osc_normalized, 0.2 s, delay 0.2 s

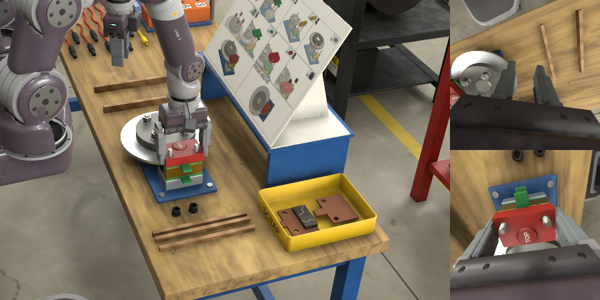R 383 -103 92, 0 0 -100, -100 4 0, 88. L 332 176 190, 0 0 -100, 54 84 0, 31. Base. Camera -112 -1325 1070, 35 72 -59, 91 -40 6

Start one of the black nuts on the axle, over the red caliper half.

[0.000, 0.002, 0.016, 0.000, 0.000, 0.000, -1.00, 0.000, 0.000, 0.000, 0.000, 0.000, 0.000, 0.33, 0.000, 0.000, 0.000]
